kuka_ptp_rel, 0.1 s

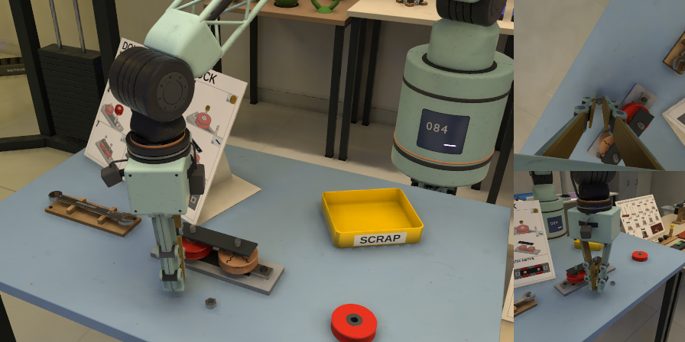R joints 19 62 61 0 58 -134, 988 -325 38, -1 0 -100, -91 -42 1, 16. Torso joints 152. Camera 1529 75 635, -78 -36 -52, -42 91 0

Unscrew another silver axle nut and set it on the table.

PTP_REL {A1 -0.03, A2 0.15, A3 0.07, A4 -0.07, A5 -0.21, A6 0.30}
GRIP(28.1)
